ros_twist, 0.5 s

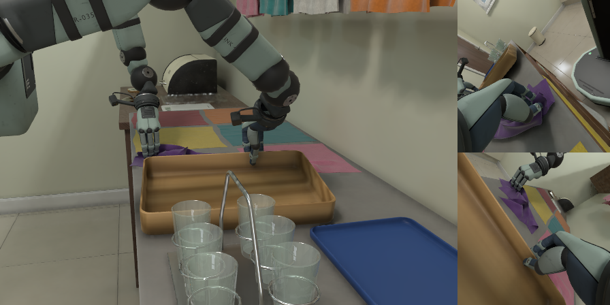R 553 -49 56, 1 7 -100, 0 100 7, 0, tips 13 34 104, 17 45 105, 4 44 105, -11 42 101. L 355 191 17, 0 0 -100, 3 100 0, 0, tips 15 -39 101, 16 -51 105, 3 -37 105, -9 -35 100. Base. Camera 243 -877 342, 28 91 -29, 95 -30 0

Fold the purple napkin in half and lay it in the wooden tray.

right_twist: {linear: {x: 0.003, y: 0.000, z: -0.024}, angular: {x: -0.07, y: 0.00, z: 0.02}}
right_gripper: {position: 0.000}
right_thumb: {thumb_x: 0.000, thumb_y: 0.000, thumb_z: 0.000}
right_index: {index_x: 0.000, index_y: 0.000, index_z: 0.000}
right_middle: {middle_x: -0.001, middle_y: 0.002, middle_z: 0.001}
right_ring: {ring_x: 0.000, ring_y: 0.004, ring_z: 0.002}
left_twist: {linear: {x: 0.000, y: 0.000, z: 0.000}, angular: {x: 0.00, y: 0.00, z: 0.00}}
left_gripper: {position: 0.000}
left_thumb: {thumb_x: 0.000, thumb_y: 0.000, thumb_z: 0.000}
left_index: {index_x: 0.000, index_y: 0.000, index_z: 0.000}
left_middle: {middle_x: 0.000, middle_y: 0.000, middle_z: 0.000}
left_ring: {ring_x: 0.000, ring_y: 0.000, ring_z: 0.000}
cmd_vel: {linear: {x: 0.000, y: 0.000}, angular: {z: 0.000}}
